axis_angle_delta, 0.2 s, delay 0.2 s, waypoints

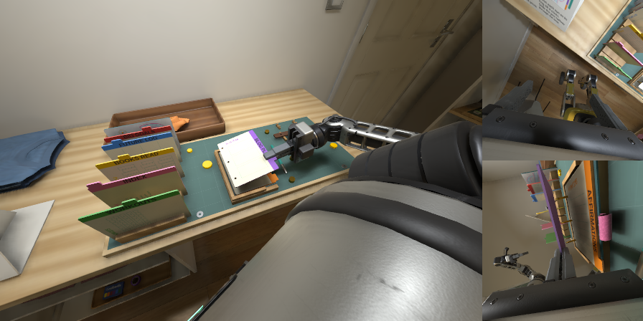R 282 -316 102, 35 91 -21, -7 -20 -98, 2. L 298 248 364, 0 0 -100, 0 -100 0, 110. Base. Head -41 48. Camera 99 -52 427, 51 -45 -74, -66 -75 0

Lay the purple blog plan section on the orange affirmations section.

right position: 0.1 0.2 -2.2; rotation: -0.71 0.00 0.71 0.4; gripper: 0.0
left position: 0.0 0.0 0.0
base: 0.0 0.0 0.0
